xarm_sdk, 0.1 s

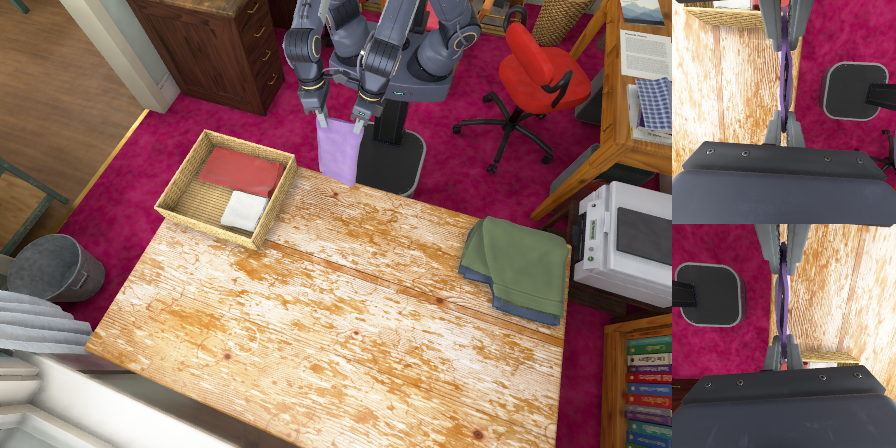R 532 -97 1098, 7 19 -98, 99 13 10, 7. L 527 3 1098, 9 -19 -98, -100 3 -9, 7. Base. Camera 1139 170 1837, -38 -16 -91, -31 95 -4
right.set_servo_cartesian([532.5, -96.7, 1098.4, 174.4, -10.4, 98.7])
right.set_gripper_position(53)
left.set_servo_cartesian([527.2, 3.3, 1098.1, -174.5, -11.0, -92.6])
left.set_gripper_position(54)
base.move(0.0, 0.0, 0.0)

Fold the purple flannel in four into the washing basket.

right.set_servo_cartesian([531.4, -105.2, 1118.9, 175.0, -10.5, 97.1])
right.set_gripper_position(59)
left.set_servo_cartesian([529.1, -3.0, 1118.7, -175.1, -11.1, -94.0])
left.set_gripper_position(60)
base.move(0.0, 0.1, 0.0)
